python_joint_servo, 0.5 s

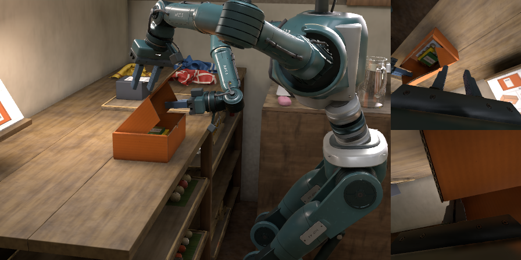R joints 93 11 -132 120 -1 -104 130, 481 -40 109, 99 4 -12, -4 100 0, 2. L joints 132 58 -121 113 101 -66 3, 479 235 233, 38 -16 -91, 72 67 18, 37. Torso joints 318. Base. Camera 32 1606 552, 21 -93 -30, -98 -22 1
right.servo_j([1.630, 0.184, -2.300, 2.093, -0.017, -1.809, 2.274])
right.gripper.move(0.002)
left.servo_j([2.311, 1.009, -2.109, 1.976, 1.755, -1.154, 0.047])
left.gripper.move(0.037)
torso.move(0.318)
base.move(0.000, 0.000, 0.000)

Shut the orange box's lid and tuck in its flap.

right.servo_j([1.631, 0.192, -2.292, 2.099, 0.001, -1.798, 2.275])
right.gripper.move(0.000)
left.servo_j([2.168, 0.503, -1.969, 1.384, 2.084, -1.578, -0.738])
left.gripper.move(0.080)
torso.move(0.317)
